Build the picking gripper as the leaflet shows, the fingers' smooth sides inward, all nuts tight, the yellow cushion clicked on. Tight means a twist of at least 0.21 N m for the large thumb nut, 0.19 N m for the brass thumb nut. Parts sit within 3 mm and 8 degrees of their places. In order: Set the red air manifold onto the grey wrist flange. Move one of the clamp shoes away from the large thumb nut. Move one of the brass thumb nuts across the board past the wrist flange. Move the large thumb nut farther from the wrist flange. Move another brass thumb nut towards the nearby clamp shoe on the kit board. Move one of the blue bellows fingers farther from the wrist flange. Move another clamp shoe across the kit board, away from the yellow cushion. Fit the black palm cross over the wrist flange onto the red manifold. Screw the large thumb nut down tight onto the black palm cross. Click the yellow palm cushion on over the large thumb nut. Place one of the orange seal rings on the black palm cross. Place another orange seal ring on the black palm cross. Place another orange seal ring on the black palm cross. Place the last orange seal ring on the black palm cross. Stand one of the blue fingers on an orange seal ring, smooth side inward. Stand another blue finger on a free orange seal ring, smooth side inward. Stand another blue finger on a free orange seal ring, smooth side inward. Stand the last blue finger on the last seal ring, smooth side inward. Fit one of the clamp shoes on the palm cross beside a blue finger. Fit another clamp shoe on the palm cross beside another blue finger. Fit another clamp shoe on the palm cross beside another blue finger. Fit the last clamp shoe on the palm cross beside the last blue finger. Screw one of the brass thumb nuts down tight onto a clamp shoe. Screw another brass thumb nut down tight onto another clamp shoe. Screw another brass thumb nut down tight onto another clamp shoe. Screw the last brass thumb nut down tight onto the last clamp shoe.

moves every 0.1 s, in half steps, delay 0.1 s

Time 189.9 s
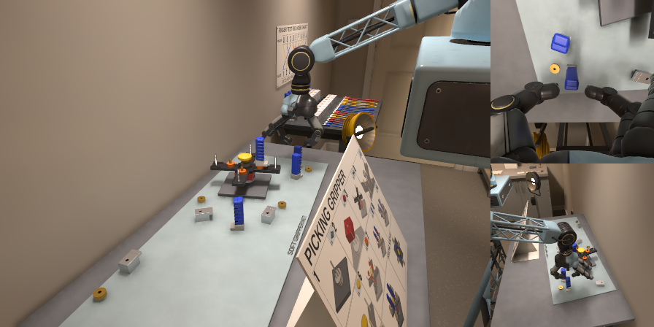C525 R545597498500600499413500549039t500468658i530624657m500530660r470619662e644481462

hold
Rr500503497
Rr500507494
R500508500
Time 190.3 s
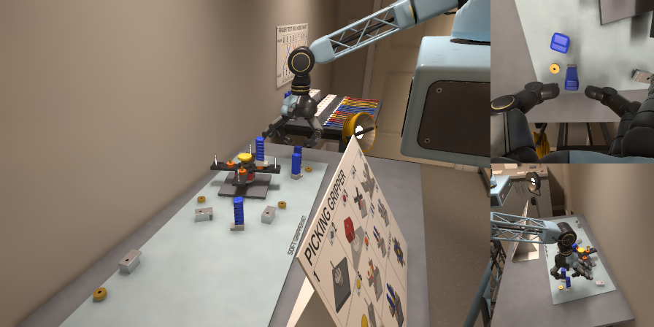C525 R545597498500600500413500549039t500468658i530624657m500530660r470618663e644481462

R500526500r500507493
R503542499r500503497e497528505
R503548499e497532501
R503540499e495528501
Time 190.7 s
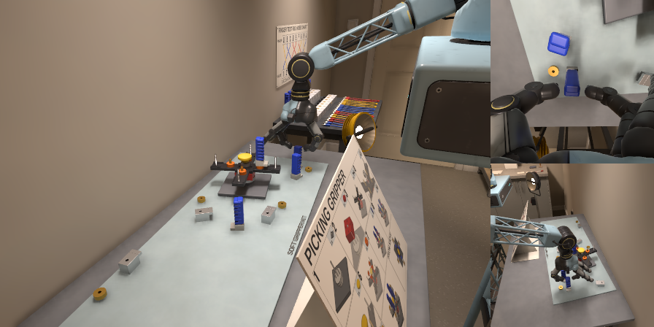C525 R545603497500600499413500549039t500468658i530624657m500530660r470622659e643483463

R502522501r500504496
hold
hold
R498498499t500503500m500497500r500503497
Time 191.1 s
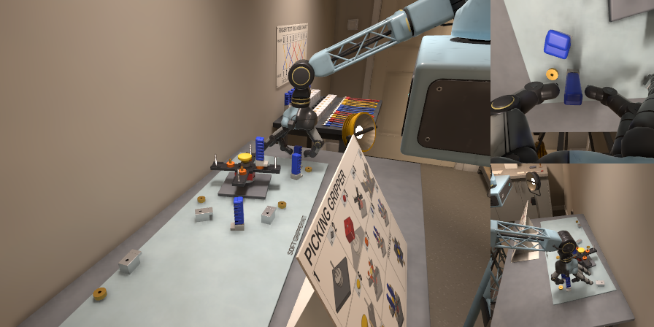C525 R545608498500600500413500549039t500468658i530624657m500530660r470622659e642487463

Rt500505500m500495500
R498500499500502500500t500505500m500495500
R500500500t500504500m500495500r500503497
Rt500503500m500495500
